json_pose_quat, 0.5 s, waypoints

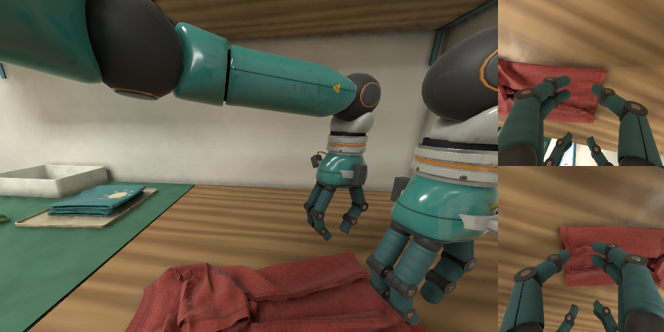R 404 -114 89, 0 0 -100, -49 87 0, 32, tips 0 -25 145, 12 24 147, -12 23 147. L 520 -44 91, 0 0 -100, 49 -87 0, 31, tips 0 25 145, 12 -24 147, -12 -23 146. Base. Head 18 14. Camera 199 29 285, 92 29 -25, 30 -95 0
{"right": {"position": [0.404, -0.114, 0.089], "rotation": [0.002, 0.252, -0.968, 0.000], "gripper": 0.032, "thumb": [0.000, -0.025, 0.145], "index": [0.012, 0.024, 0.147], "middle": [-0.012, 0.023, 0.147]}, "left": {"position": [0.520, -0.044, 0.091], "rotation": [0.000, 0.967, 0.253, -0.003], "gripper": 0.031, "thumb": [0.000, 0.025, 0.145], "index": [0.012, -0.024, 0.147], "middle": [-0.012, -0.023, 0.146]}, "base": [0.000, 0.000, 0.000], "head": [0.305, 0.248]}

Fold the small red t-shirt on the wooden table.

{"right": {"position": [0.402, -0.114, 0.090], "thumb": [0.000, -0.025, 0.146], "middle": [-0.012, 0.024, 0.147]}, "left": {"position": [0.519, -0.045, 0.092], "rotation": [0.000, 0.967, 0.253, -0.001], "gripper": 0.032, "index": [0.012, -0.024, 0.146], "middle": [-0.012, -0.024, 0.146]}, "base": [0.023, 0.006, -0.079]}
